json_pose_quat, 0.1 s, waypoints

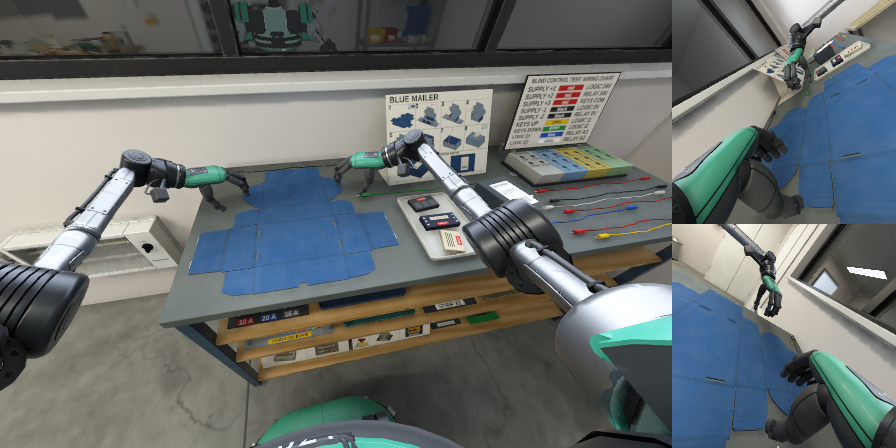R 665 -178 82, 14 31 -94, 40 85 34, 62, tips 14 8 124, 21 85 126, 4 85 125, -12 86 122, -28 88 110. L 669 167 77, 13 -30 -95, -38 87 -32, 62, tips 15 -8 124, 21 -85 126, 4 -85 125, -12 -86 122, -27 -88 110. Base. Head -12 41. Camera 116 -16 497, 68 -15 -72, -20 -98 2
{"right": {"position": [0.665, -0.178, 0.082], "rotation": [0.036, 0.213, 0.962, 0.169], "gripper": 0.062, "thumb": [0.014, 0.008, 0.124], "index": [0.021, 0.085, 0.126], "middle": [0.004, 0.085, 0.125], "ring": [-0.012, 0.086, 0.122], "little": [-0.028, 0.088, 0.110]}, "left": {"position": [0.669, 0.167, 0.077], "rotation": [0.035, -0.201, 0.966, -0.161], "gripper": 0.062, "thumb": [0.015, -0.008, 0.124], "index": [0.021, -0.085, 0.126], "middle": [0.004, -0.085, 0.125], "ring": [-0.012, -0.086, 0.122], "little": [-0.027, -0.088, 0.110]}, "base": [0.000, 0.000, 0.000], "head": [-0.201, 0.720]}

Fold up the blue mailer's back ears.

{"right": {"position": [0.666, -0.178, 0.078], "rotation": [0.035, 0.213, 0.962, 0.168], "thumb": [0.015, 0.008, 0.124], "little": [-0.028, 0.087, 0.110]}, "left": {"position": [0.670, 0.167, 0.073], "rotation": [0.034, -0.202, 0.966, -0.160], "index": [0.021, -0.086, 0.126], "middle": [0.004, -0.085, 0.126], "ring": [-0.012, -0.087, 0.122], "little": [-0.027, -0.087, 0.110]}, "base": [0.000, 0.001, 0.000]}
